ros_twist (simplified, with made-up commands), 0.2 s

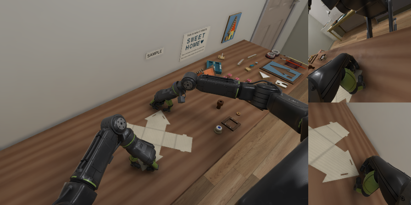R 609 -140 -5, 1 1 -100, 74 68 1, 10, tips 18 29 106, 18 65 107, 6 43 75, -10 40 66, -21 39 59. L 391 96 -5, -2 -1 -100, 75 66 -2, 11, tips 17 -29 106, 18 -65 107, 6 -43 74, -10 -40 66, -22 -39 60. Base. Camera 86 304 670, 59 -45 -67, -56 -82 6

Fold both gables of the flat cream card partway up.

right_twist: {linear: {x: -0.005, y: 0.009, z: 0.002}, angular: {x: 0.00, y: 0.00, z: 0.00}}
right_gripper: {position: 0.010}
right_thumb: {thumb_x: 0.000, thumb_y: 0.000, thumb_z: 0.000}
right_index: {index_x: 0.000, index_y: 0.000, index_z: 0.000}
right_middle: {middle_x: 0.000, middle_y: 0.000, middle_z: 0.000}
right_ring: {ring_x: 0.000, ring_y: 0.000, ring_z: 0.000}
right_little: {little_x: 0.000, little_y: 0.000, little_z: 0.000}
left_twist: {linear: {x: 0.000, y: 0.000, z: 0.000}, angular: {x: 0.00, y: 0.00, z: 0.00}}
left_gripper: {position: 0.011}
left_thumb: {thumb_x: 0.000, thumb_y: 0.000, thumb_z: 0.000}
left_index: {index_x: 0.000, index_y: 0.000, index_z: 0.000}
left_middle: {middle_x: 0.000, middle_y: 0.000, middle_z: 0.000}
left_ring: {ring_x: 0.000, ring_y: 0.000, ring_z: 0.000}
left_little: {little_x: 0.000, little_y: 0.000, little_z: 0.000}
cmd_vel: {linear: {x: 0.000, y: 0.000}, angular: {z: 0.00}}
